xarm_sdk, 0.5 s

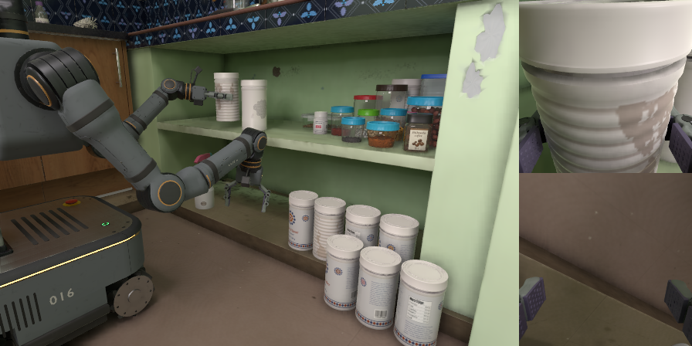R 530 -253 213, -1 16 -99, -56 81 13, 106. L 739 27 551, 79 -60 -13, -60 -80 0, 91. Camera -163 -921 599, 72 63 -27, 66 -75 0
right.set_servo_cartesian([530.0, -252.7, 212.7, 172.3, 4.8, -146.0])
right.set_gripper_position(850)
left.set_servo_cartesian([739.3, 27.4, 550.6, 178.8, -82.6, -36.0])
left.set_gripper_position(729)

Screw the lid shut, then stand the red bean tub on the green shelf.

right.set_servo_cartesian([530.0, -252.8, 212.8, 172.3, 4.8, -146.0])
left.set_servo_cartesian([745.9, 27.7, 522.0, 179.6, -82.3, -35.0])
left.set_gripper_position(653)
